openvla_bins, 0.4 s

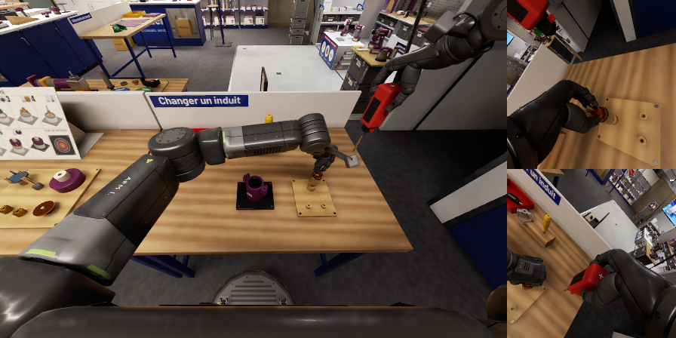R 334 -174 436, 1 64 77, -22 -75 63, 36, tips 16 20 124, 23 71 125, 7 71 125, -10 43 56, -22 41 51. L 226 -1 578, 1 64 77, -76 50 -41, 13, tips 15 -32 124, 24 -62 125, 6 -59 126, -10 -41 57, -21 -40 52. Base. Head 0 50. Camera 574, 0 -64 -77

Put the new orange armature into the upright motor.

128 128 128 128 128 128 56 128 128 128 128 128 128 128 128 128 128 128 128 128 128 128 104 93 81 128 127 127 0 129 126 127 128 130 127 128 129 127 128 127 127 128 127 127 128 128 128 128 128
